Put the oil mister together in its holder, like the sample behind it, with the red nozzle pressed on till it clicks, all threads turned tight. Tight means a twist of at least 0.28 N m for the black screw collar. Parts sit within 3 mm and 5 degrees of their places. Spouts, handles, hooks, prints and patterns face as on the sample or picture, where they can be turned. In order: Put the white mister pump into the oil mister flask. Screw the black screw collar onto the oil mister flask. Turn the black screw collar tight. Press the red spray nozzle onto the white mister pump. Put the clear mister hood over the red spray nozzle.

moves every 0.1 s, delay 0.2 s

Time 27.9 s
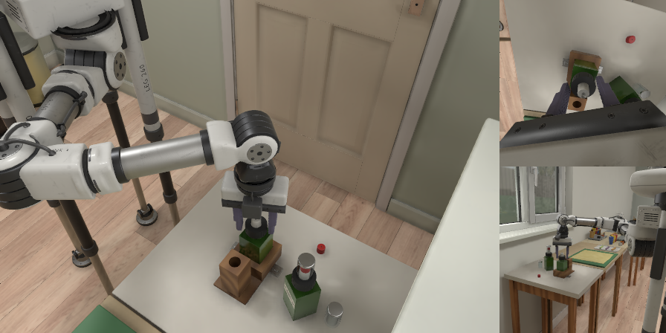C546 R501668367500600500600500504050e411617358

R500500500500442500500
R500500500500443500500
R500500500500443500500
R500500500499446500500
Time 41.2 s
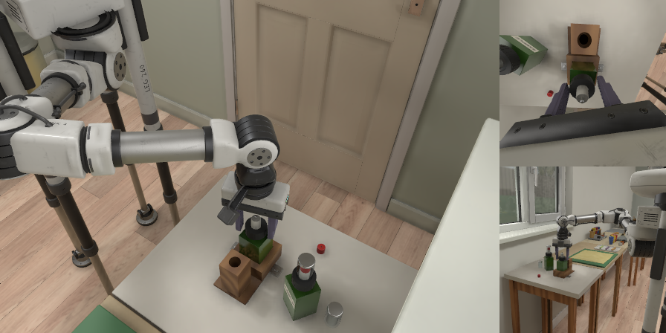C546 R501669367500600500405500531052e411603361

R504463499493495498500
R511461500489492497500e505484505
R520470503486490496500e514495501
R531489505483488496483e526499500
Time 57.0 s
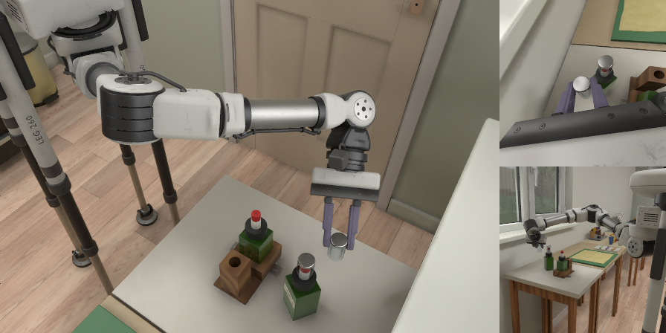C546 R533654348490565425401500513028e456599372

R451490514498480500500e431500483
R453490513496481500500e432510485
R459490512496484500500e441507492
R467492509497489500500e453503497
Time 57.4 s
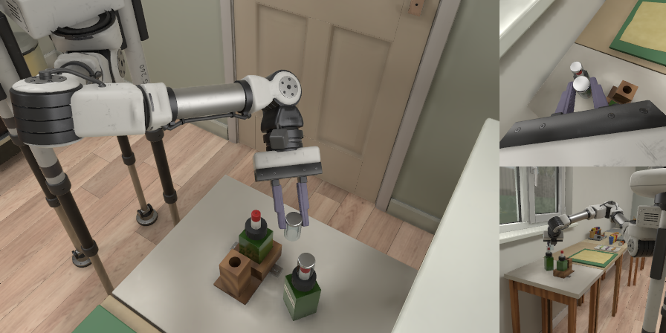C546 R512648355514563423402500482028e423594364

R478495506498493500500
R487498503
R494499501
hold
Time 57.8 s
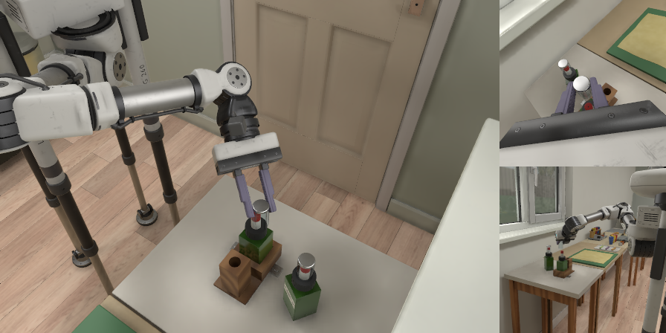C546 R502646358524560424404500470028e409594364

R499500500
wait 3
R500501507
R499501513
R499501516
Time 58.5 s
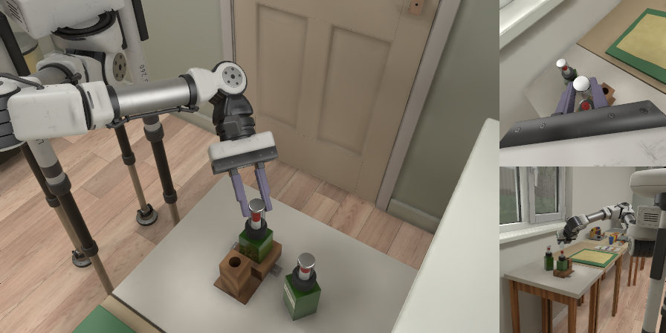C546 R502646358523560424404500471028e409594364

R499501514
R500502510
R500502505
R499505501
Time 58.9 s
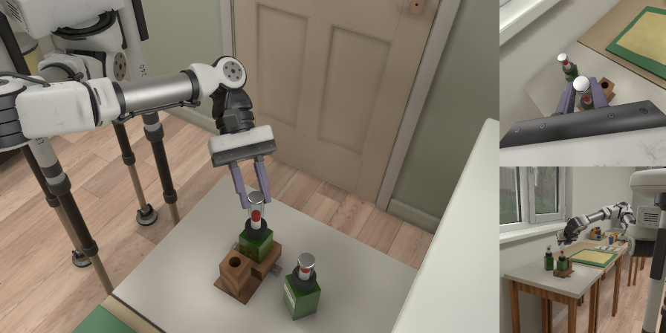C546 R502646364523560424404500471028e412594364

R499508500
R500511500
R500512500
R500513500
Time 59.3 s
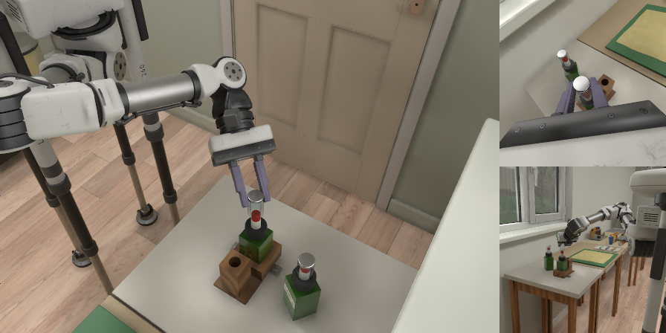C546 R501648365523560424404500471028e412595364

R500514500
R500514500
R500514500
R500511500
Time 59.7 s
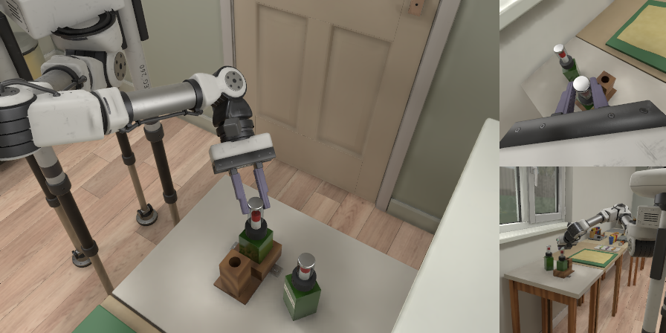C546 R501654365523560424404500471028e414597363

R500508500
hold
hold
R500502500
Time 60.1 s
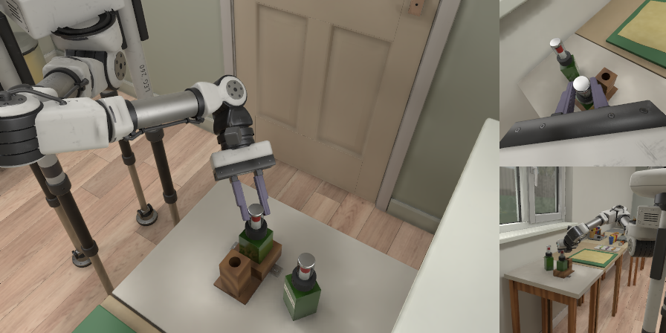C546 R501657365524560423404500471028e415599362

R500501500501500500512
hold
hold
hold
R500498500500500500530
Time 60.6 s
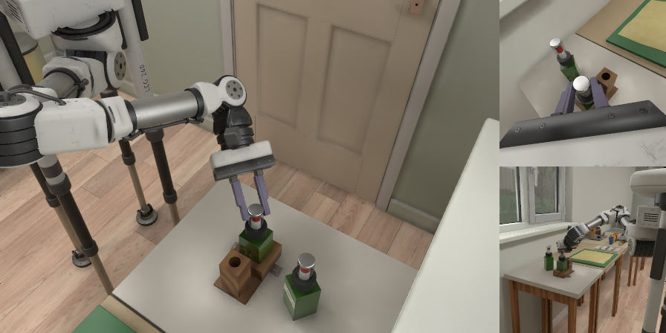C546 R501657365524560424404500471040e414599362

R500490500
R500480501
R498470506
R496465512
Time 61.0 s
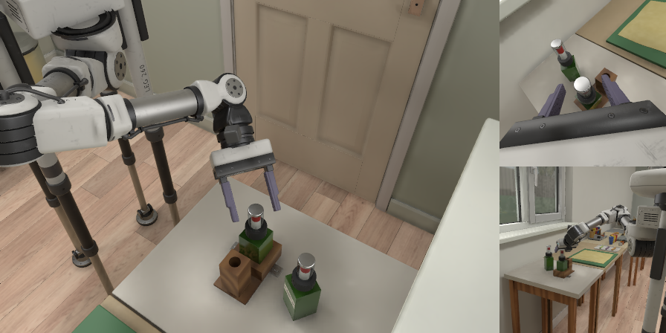C546 R501655365524560424404500471070e414598362

R493467522
R490471528
R491479528
R493484521
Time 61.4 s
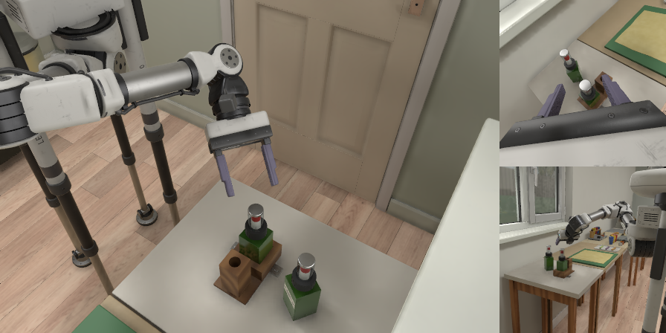C546 R500642371524560424404501471070e413593364

R496491513
R498495507
R499498503
hold
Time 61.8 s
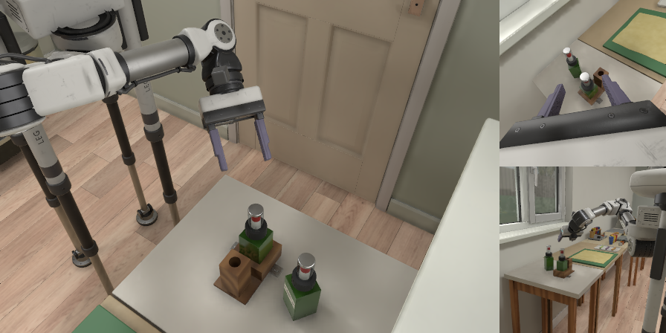C546 R497636379524560424404500471070e415588366

R500500500
hold
hold
hold
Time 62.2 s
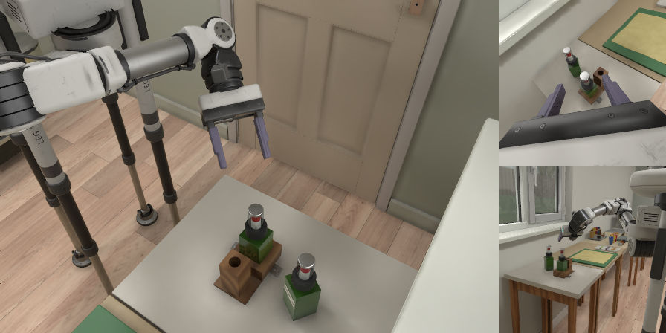C546 R497636379524560424404500471070e415588366

hold
hold
hold
hold
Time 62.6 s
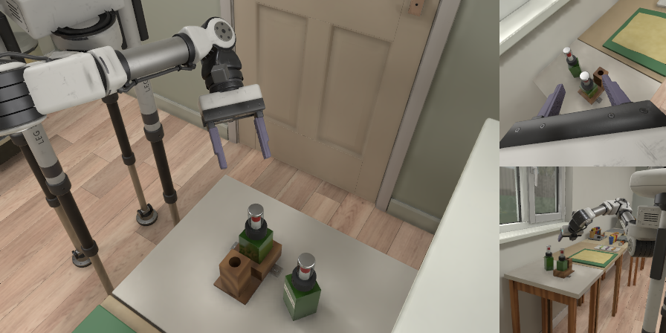C546 R497636379524560424404500471070e415588366

done
